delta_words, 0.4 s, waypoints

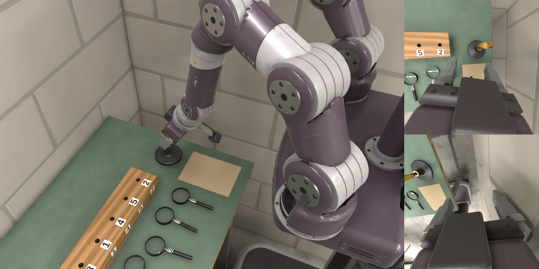R 32 703 939, 0 100 0, 39 0 92, 94. L -82 732 680, -34 87 37, 58 -12 80, 65. Camera 1742, 0 73 68, 100 0 0

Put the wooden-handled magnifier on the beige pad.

R right 0 tipaway 0 L right 15 down 59 away 52 tipaway 11 ccw 2 tipleft 23 close 3
